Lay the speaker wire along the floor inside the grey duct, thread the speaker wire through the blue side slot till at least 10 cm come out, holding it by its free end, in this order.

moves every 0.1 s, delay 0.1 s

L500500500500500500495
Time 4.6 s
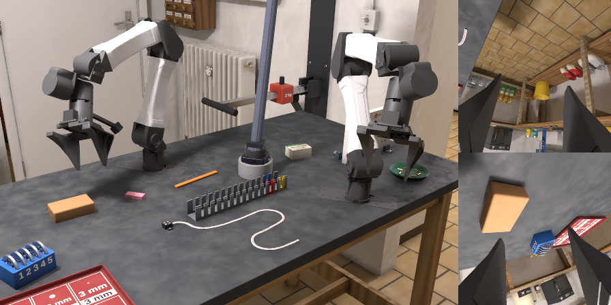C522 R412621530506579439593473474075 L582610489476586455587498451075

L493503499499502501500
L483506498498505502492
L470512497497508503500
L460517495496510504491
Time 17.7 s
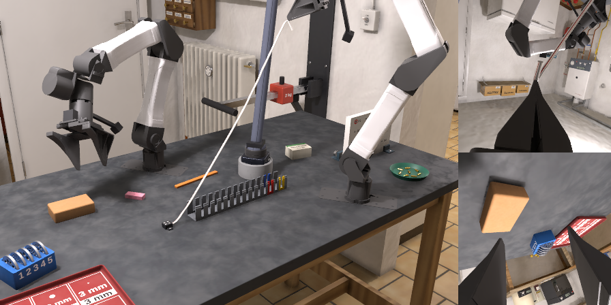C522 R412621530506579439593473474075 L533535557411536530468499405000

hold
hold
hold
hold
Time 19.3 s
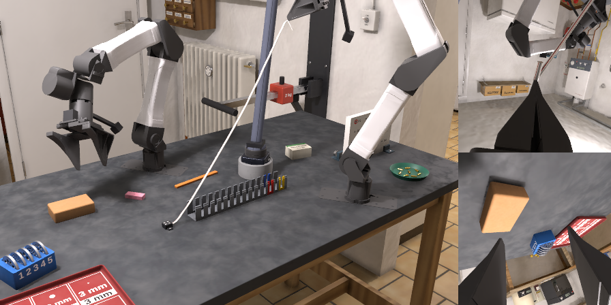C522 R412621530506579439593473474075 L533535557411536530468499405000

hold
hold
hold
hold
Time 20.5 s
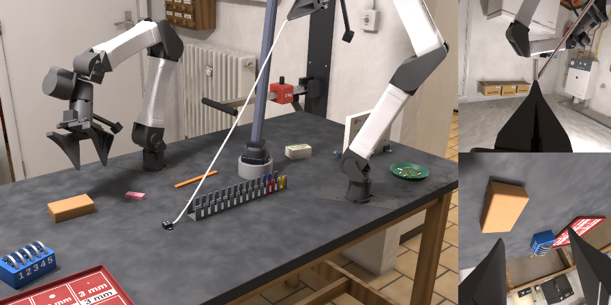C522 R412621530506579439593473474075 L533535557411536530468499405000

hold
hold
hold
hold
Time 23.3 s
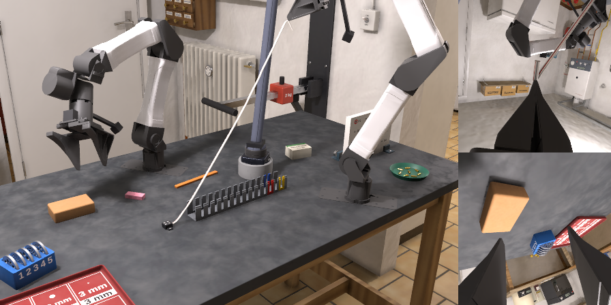C522 R412621530506579439593473474075 L533535557411536530468499405000

hold
L507502509501506501500
L515510517500512499500
L519519523499516496500
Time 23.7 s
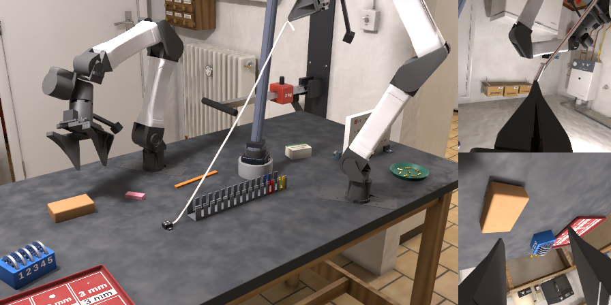C522 R412621530506579439593473474075 L535536559413536534464499407000

L522521523499517496500
L524524523499518496500
L524527522498518495500
L522534519497516493500
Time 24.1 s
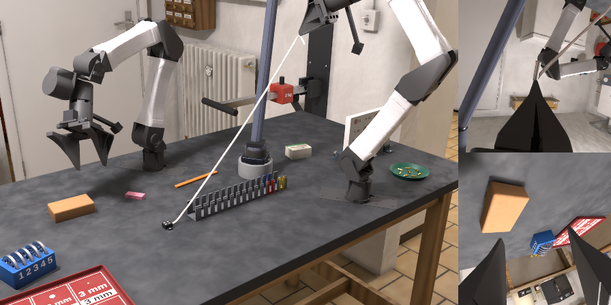C522 R412621530506579439593473474075 L544546567426544551443498418000

L519541515496513492500
L513551511495509491500
L508556506495506491500
L506558503497504493500
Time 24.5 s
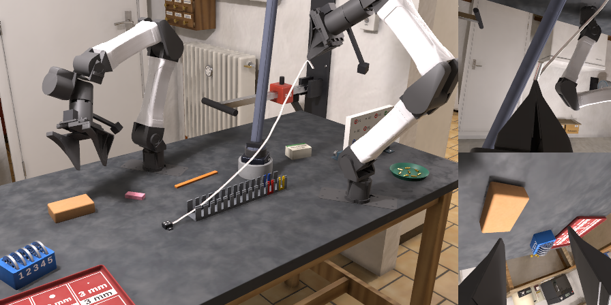C522 R412621530506579439593473474075 L550564571439556556432498427000

L505556501498502495500
L501548500499500497500
L494538500501497498500
L478516500501491500500
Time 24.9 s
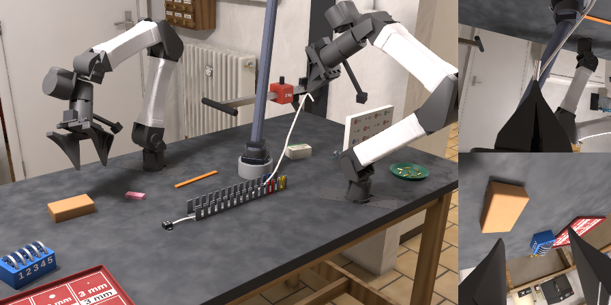C522 R412621530506579439593473474075 L550585570442562553432499427000

L462497498501486500500
L450486498501484501500
L448487498501485501500
L452492499500489501500
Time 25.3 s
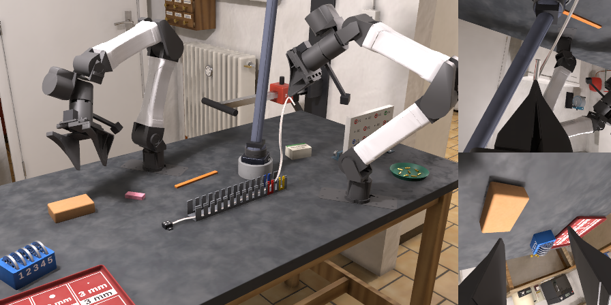C522 R412621530506579439593473474075 L535585569433562541448500415000

L455497499500491501500
L457503501500493500500
L459504502500494500500
L459505502500495501500
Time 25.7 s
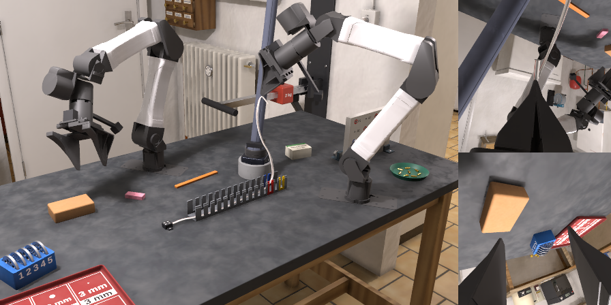C522 R412621530506579439593473474075 L518585569428562532460500409000

L458507502501496501500
L459511502501497501500
L462512502500497501500
L468512502
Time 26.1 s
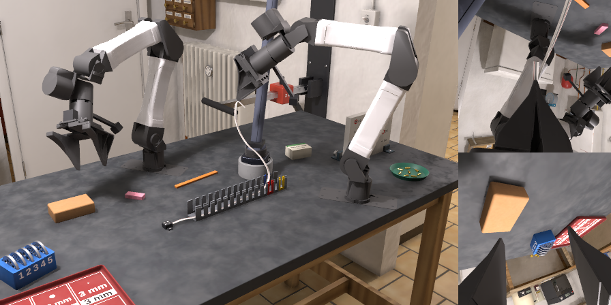C522 R412621530506579439593473474075 L502589571426562528465500406000

L474509502500499500500
L484505501500499500500
L492501501
hold
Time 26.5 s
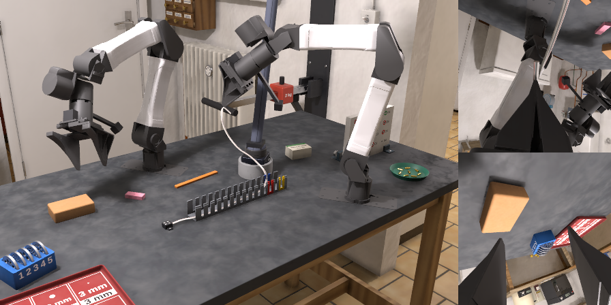C522 R412621530506579439593473474075 L494593571426562526467500406000

hold
hold
hold
hold
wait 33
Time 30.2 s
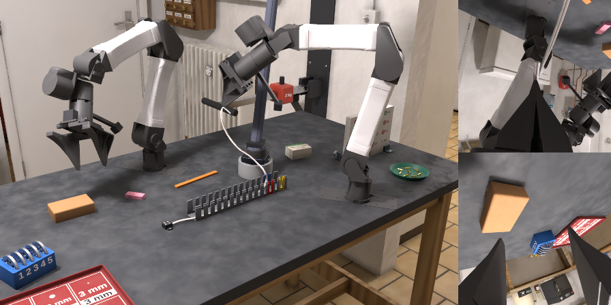C522 R412621530506579439593473474075 L494593572426562526467500406000

hold
hold
hold
hold
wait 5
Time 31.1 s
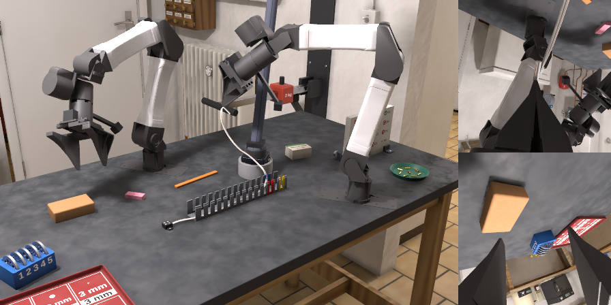C522 R412621530506579439593473474075 L494593572426562526467500406000

hold
hold
hold
hold
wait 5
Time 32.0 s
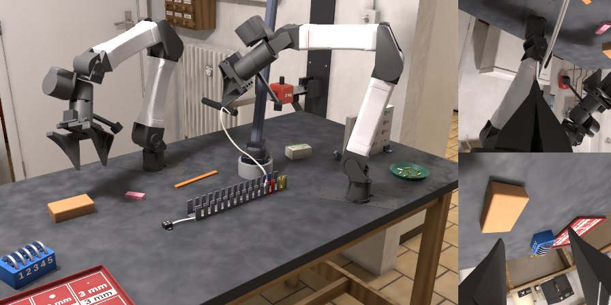C522 R412621530506579439593473474075 L494593572426562526467500406000

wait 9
L497500500
L490507500500499501500
L483516500500498501500
L479525499500498500500
L478530496500497500500
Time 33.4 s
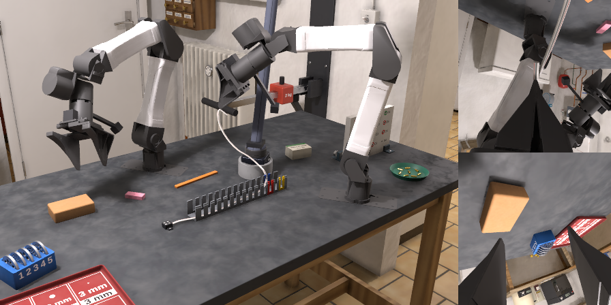C522 R412621530506579439593473474075 L490596572425561525468500405000

L477534490500496500500
L478535485500495500500
L477538478500493499500
L476540474500492498500
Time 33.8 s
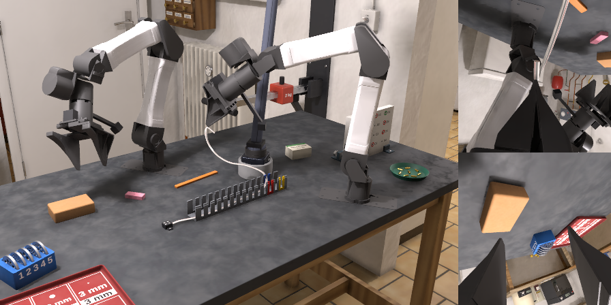C522 R412621530506579439593473474075 L482608569424562521473500404000

L478543473499493497500
L482544476499494496500
L486546479499494496500
L489545483500495495500
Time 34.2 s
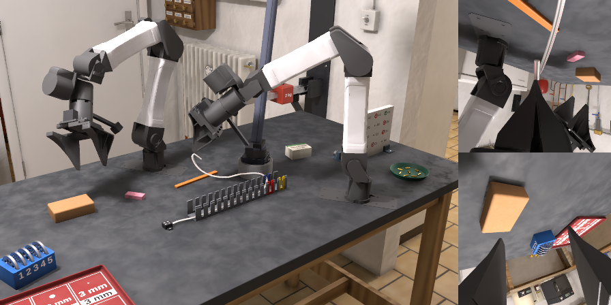C522 R412621530506579439593473474075 L473624559425564513483500402000

L493540487500497495500
L496532491500498496500
L499526494499498497500
L500521497500499497500
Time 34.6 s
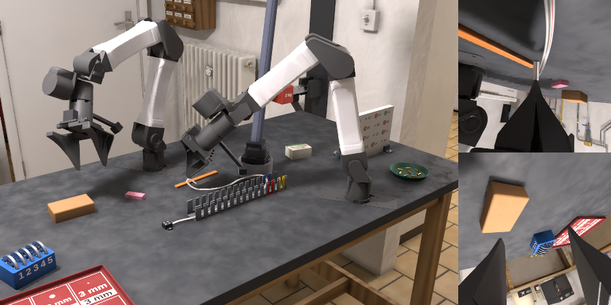C522 R412621530506579439593473474075 L469639554428569509488500401000

L501515497
hold
hold
hold
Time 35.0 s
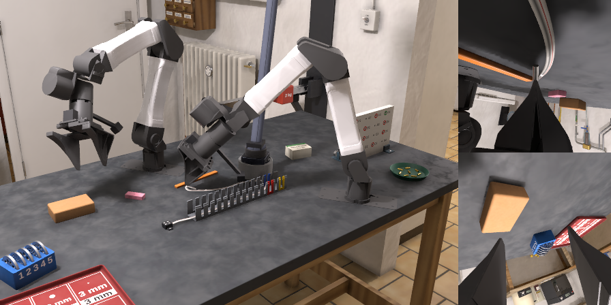C522 R412621530506579439593473474075 L468644553428569509488501401000

L504507498499500498522
hold
L503506498
L502505499500499498500
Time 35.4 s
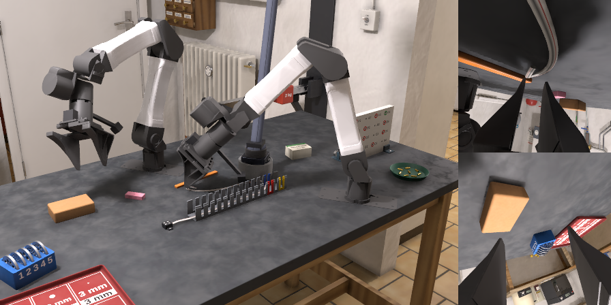C522 R412621530506579439593473474075 L469644553429570509488500401022

L502499498500499498507
L501488497
L501475499500500500509
L501463499
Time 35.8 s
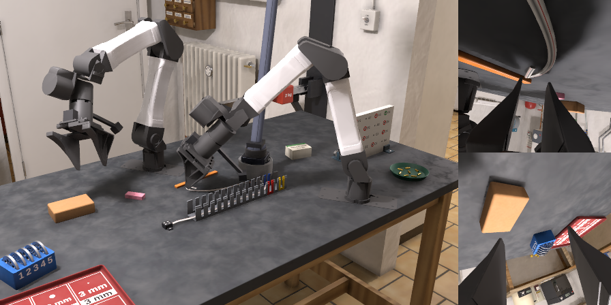C522 R412621530506579439593473474075 L470643553431571508489500401038

L505458499500500501505
L512459499
L517468499
L516477498
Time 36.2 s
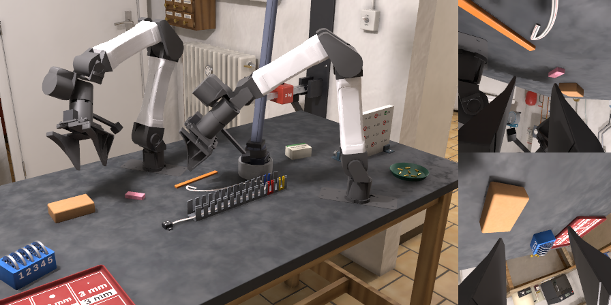C522 R412621530506579439593473474075 L473628553430571509488500401043

L511485499
hold
L502497500500499501503
hold
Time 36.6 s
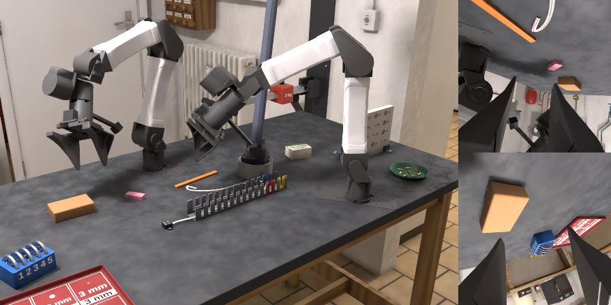C522 R412621530506579439593473474075 L477623552430571508489500401043

L501498500500500500500
hold
hold
hold
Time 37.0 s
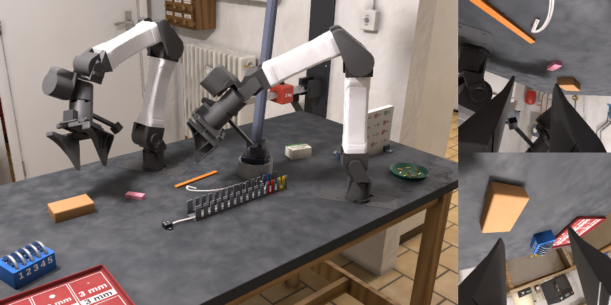C522 R412621530506579439593473474075 L477623552430571508489500401046

hold
hold
hold
hold
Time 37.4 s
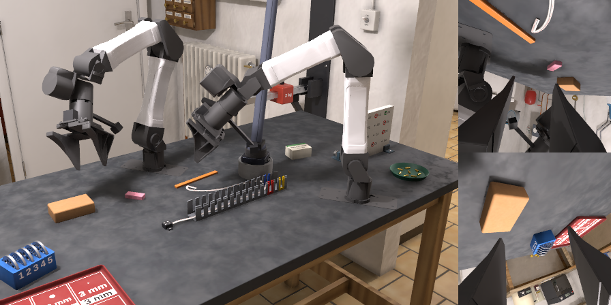C522 R412621530506579439593473474075 L477623552430571508489500401046

hold
hold
hold
hold
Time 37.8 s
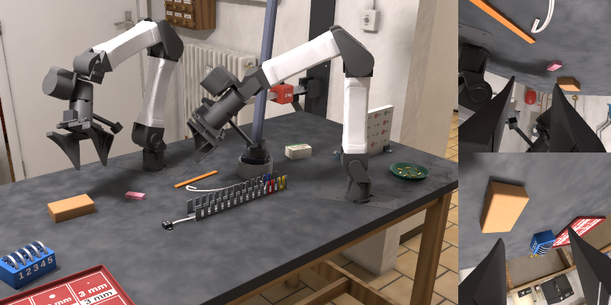C522 R412621530506579439593473474075 L477623552430571508489500401046

done
